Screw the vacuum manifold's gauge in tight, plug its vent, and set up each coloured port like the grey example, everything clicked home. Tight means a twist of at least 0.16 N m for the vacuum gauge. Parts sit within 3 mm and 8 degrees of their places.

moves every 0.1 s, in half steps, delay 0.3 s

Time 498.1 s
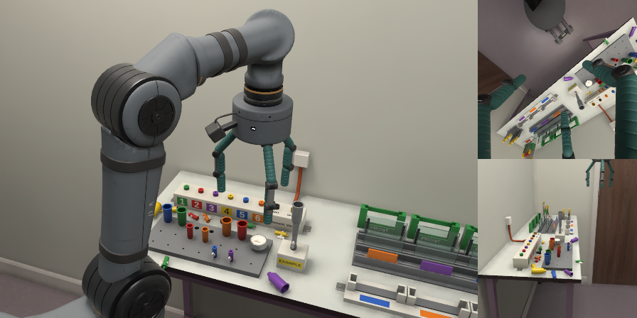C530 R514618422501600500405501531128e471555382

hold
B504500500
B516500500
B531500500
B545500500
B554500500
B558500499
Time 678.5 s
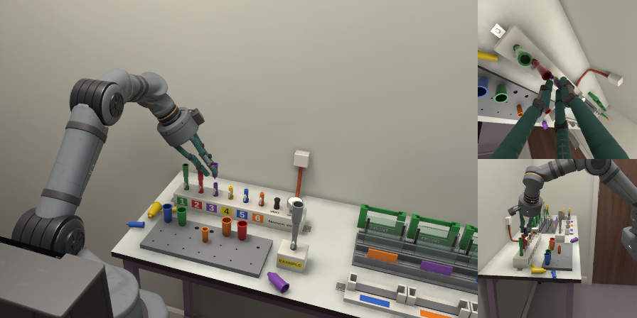C530 R484668529552585511524473593020e430590466

R504506498
R508512497
R506516499
R502516500
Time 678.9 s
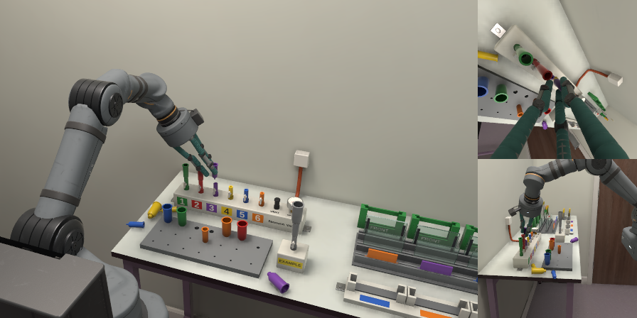C530 R484668529552585511524473593020e430590466

R500516500
R500514500
R500510500
hold
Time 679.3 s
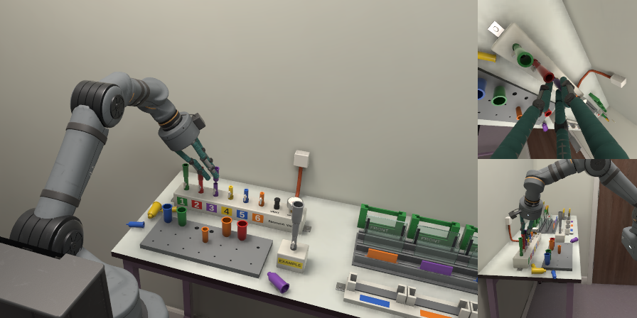C530 R485671529552585511523473593020e431591466

hold
R500506500
R500512500
R500520500
R502526500
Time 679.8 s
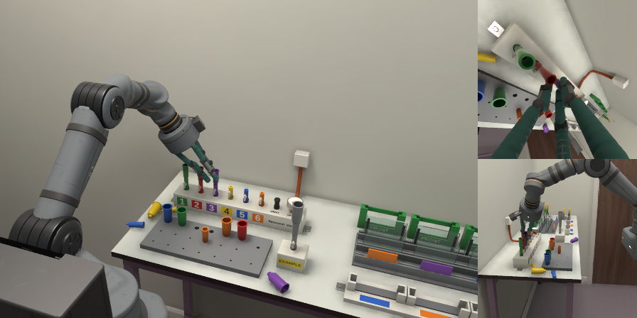C530 R485673529552585511523473593020e431592467

R502532500
R502536500
R502536500
R502534500
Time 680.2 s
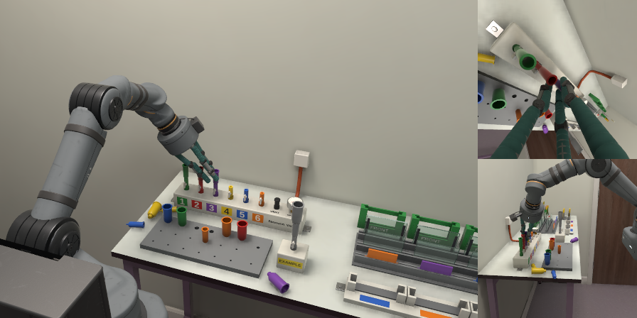C530 R485673529554583513523471593020e430593467

R502522500
R502508500
R500504500
R500500500
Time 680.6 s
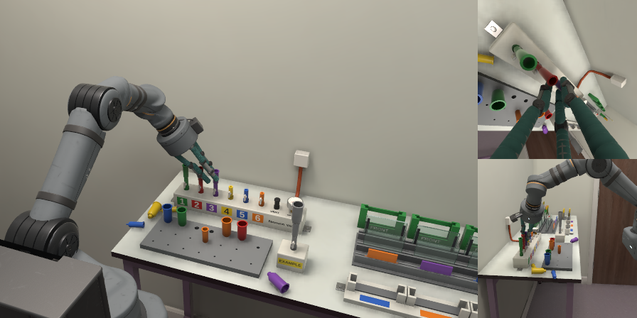C530 R485673529554583513522471593020e430593466

hold
hold
R500502500
R500504500498500502515
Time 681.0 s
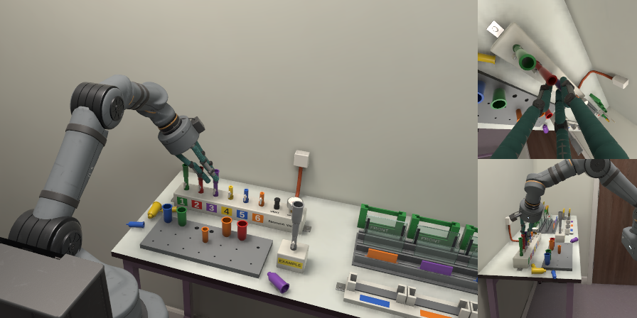C530 R485673529552584511523473593020e431592467

hold
R502502500
hold
hold
hold
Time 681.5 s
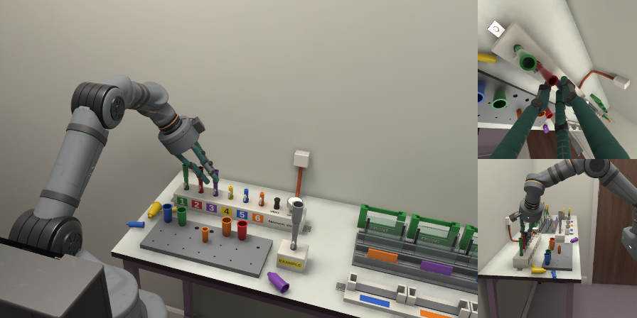C530 R485674529552585511524474594032e431592467

hold
R498496500
R492488499500500500496
R484474497
R477464494500498500500
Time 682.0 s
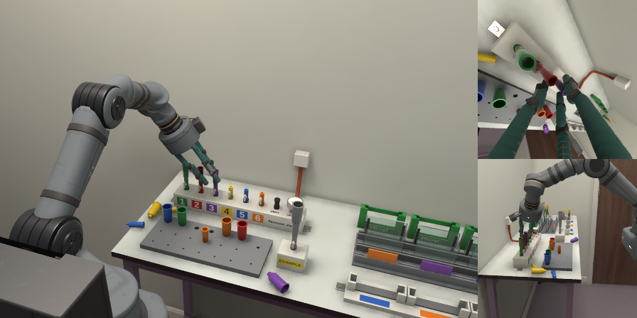C530 R485674529552585511524474594035e431592467

R473456494496492504500
R467458493491482509500
R447470490485466515500
R425488486482454522500
